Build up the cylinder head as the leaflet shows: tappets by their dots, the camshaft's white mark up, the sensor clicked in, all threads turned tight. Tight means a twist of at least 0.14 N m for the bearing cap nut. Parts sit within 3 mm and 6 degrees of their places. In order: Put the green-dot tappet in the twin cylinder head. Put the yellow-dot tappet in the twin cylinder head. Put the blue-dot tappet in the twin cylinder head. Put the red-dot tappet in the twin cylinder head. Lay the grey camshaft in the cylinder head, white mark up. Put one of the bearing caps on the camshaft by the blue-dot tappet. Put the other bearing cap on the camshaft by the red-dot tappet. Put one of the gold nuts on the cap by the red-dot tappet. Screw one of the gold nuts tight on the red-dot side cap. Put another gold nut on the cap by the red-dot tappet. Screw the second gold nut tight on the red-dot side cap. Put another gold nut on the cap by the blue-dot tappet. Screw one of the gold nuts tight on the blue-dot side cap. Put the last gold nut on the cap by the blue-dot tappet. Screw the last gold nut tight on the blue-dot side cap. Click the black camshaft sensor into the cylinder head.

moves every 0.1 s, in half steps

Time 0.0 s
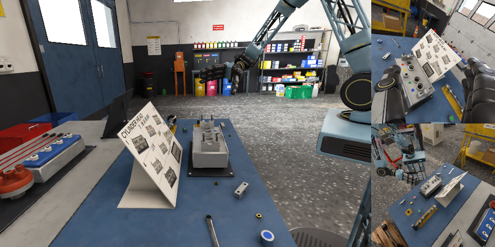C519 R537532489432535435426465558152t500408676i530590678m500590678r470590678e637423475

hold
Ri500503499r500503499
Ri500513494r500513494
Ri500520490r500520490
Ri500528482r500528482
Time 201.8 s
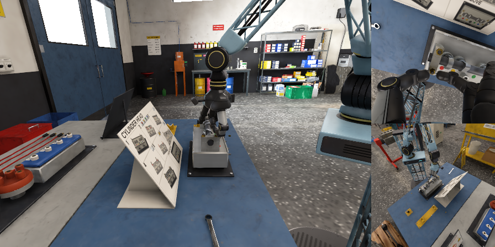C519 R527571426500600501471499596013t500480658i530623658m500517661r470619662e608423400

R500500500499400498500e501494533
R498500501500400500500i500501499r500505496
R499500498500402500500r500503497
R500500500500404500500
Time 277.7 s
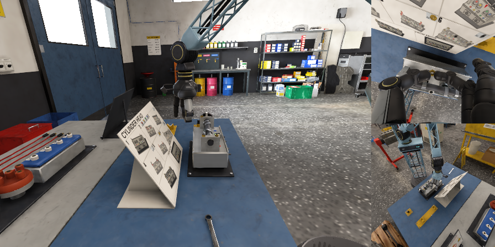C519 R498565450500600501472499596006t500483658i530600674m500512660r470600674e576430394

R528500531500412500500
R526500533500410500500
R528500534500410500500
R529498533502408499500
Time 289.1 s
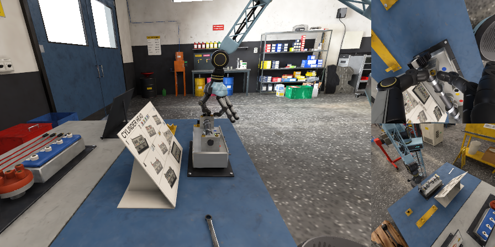C519 R531572489489599505584511447014t500480658i530622659m500517660r470625657e611414469

R500500497
hold
Rt500501500i500502498m500499500
Rt500505500m500496500
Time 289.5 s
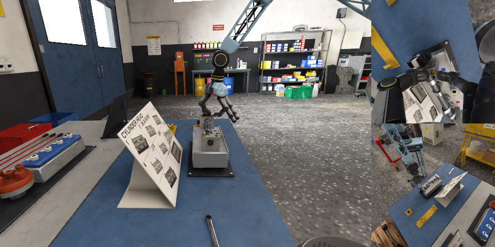C519 R531572488489599504585512449014t500480658i530622659m500517660r470625657e611414470

Rm500495500
Ri500503497m500495500
Rt500501500m500495500
Rt500499500m500499500
Rt500501499i500502498m500497498r500497502
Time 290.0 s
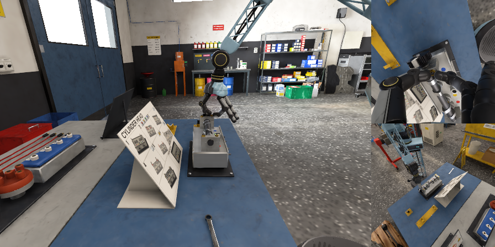C519 R531572488489599504585512449006t500483658i530621660m500512660r470625657e611414470

Rt500502498i500499501r500493506
R500500500500502500500t500503498i500497503m500496498r500493506
R500500500496536501500i500496503r500492506
R500500500491580502500i500496503r500492506
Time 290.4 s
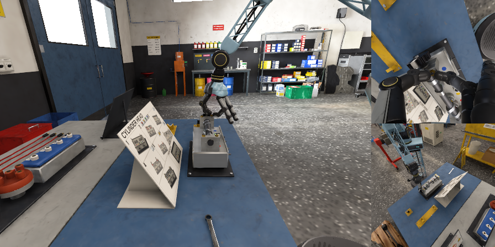C519 R531572488489599504576511436006t500483658i530617664m500512660r470616664e611414469

R500500500488608504500i500496503r500492506e469488448
R500500500487616506500t500503499i500495503r500492505
R500500500487618506500
R498500501487620506500i500496503r500496502
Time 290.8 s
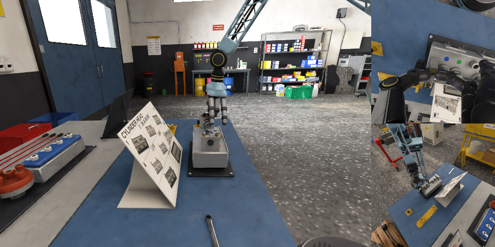C519 R531572488489599504503504400006t500483658i530611667m500512660r470607670e605412459

R498500501487620506500i500495503r500498501
R500502503487618506500e469500445
R500502503487618506500i500498501
R501502502488618504500i500498501r500499501
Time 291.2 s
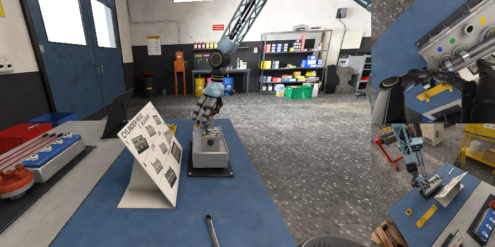C519 R530572489488599504427494432006t500484658i530607670m500513660r470606670e599412448

R501502502485618504500
R501502502485618504500
R501502502487618506500
R501502502488616504500e468512444
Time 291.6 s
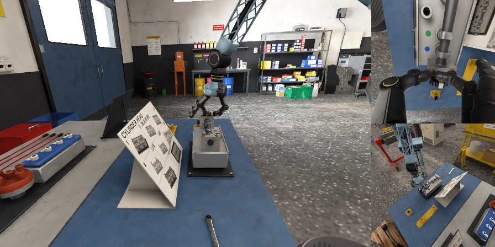C519 R530572489489599504401488510006t500484658i530606671m500513660r470605671e593413439

R501502502488614504500
R501502502488610504500
R501502502487608506500e474518452
R503502500487606506500
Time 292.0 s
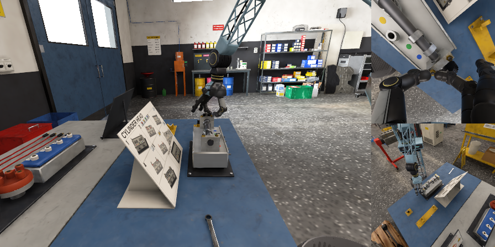C519 R531572489489599504439490578006t500484658i530606671m500513660r470605671e588416428

R503502500488606504500
R503502500490604503500
R503502500490602503500
R503502500488600504500e475524456
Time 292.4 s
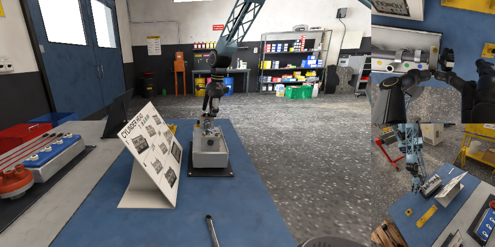C519 R531572489489599504508496600006t500483658i530606671m500512660r470605671e583420419

R503502500488598504500
R502502499488596504500
R502502499490594503500
R502502499490594503500e481528461
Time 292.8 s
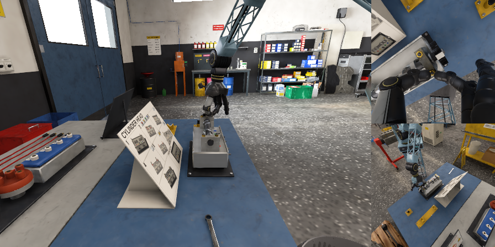C519 R531572489489599504569505572006t500483658i530606671m500512660r470605671e579425411

R502502499490592503500e480532459
R502502499491592505500e476538455
R500502500491590505500
R500502500490590503500e482534465
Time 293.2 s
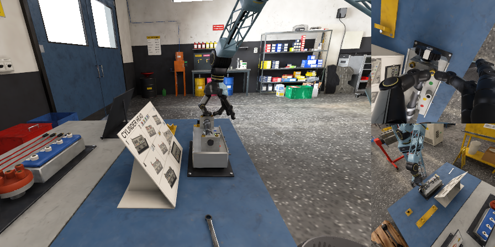C519 R531572489489599505598510514006t500483659i530606671m500512660r470605671e575431402

R500502500488588504500
R500502500490588503500e486528473
R500502500490586503500
R500502500494560502500
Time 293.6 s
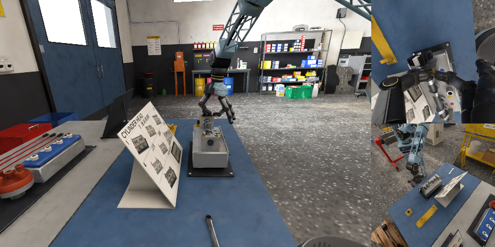C519 R531572489489599504588512454006t500483658i530606671m500512660r470605671e572437397

R501502502497526503500
hold
R501500502500500500500
hold
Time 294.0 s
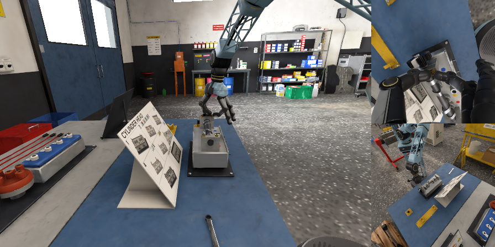C519 R531572489489599504585512449006t500483658i530606671m500512660r470605671e572437397

hold
R503496503502494499500m500497499
R504492505502486499500t500501499m500499499e503496500
R503492503504458499500t500499500m500501500e506490508
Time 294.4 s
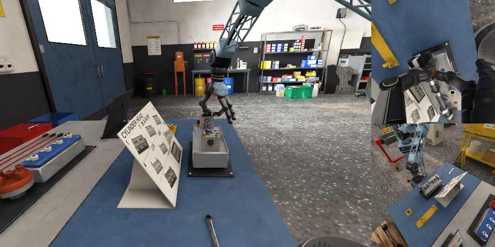C519 R531571489489599504589512455005t500483658i530606671m500512660r470605671e572437397

R500496500507428497500e510480515
R499500498510410497500t500497500i500505497m500504500r500505497
R499500498512408496500t500497500i500512492m500505500r500512492
R501500502512408496500i500514490r500515490e524458545
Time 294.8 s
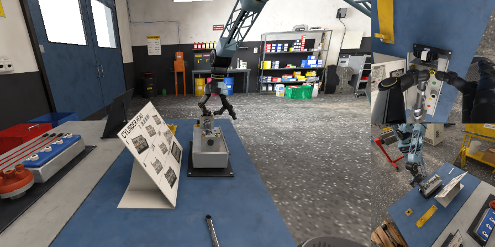C519 R531571489489599505598510516011t500481658i530613666m500516660r470613667e574432401

R500498500511408494500i500513491r500513490
R500498503509406495500i500508493r500508493
R500498500510404497500i500505496r500505496
R500500500510404497500i500503497
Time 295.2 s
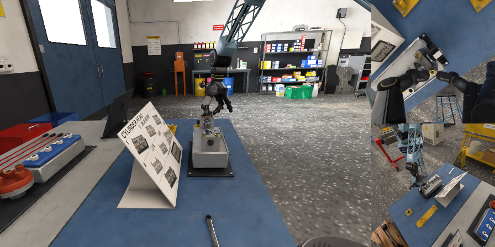C519 R531571489489599505566504575014t500480658i530623658m500517660r470624658e579424411

R501498502512406496500
R501500502512406496500
R499500498509404495500e519480539
R500498500511402494500
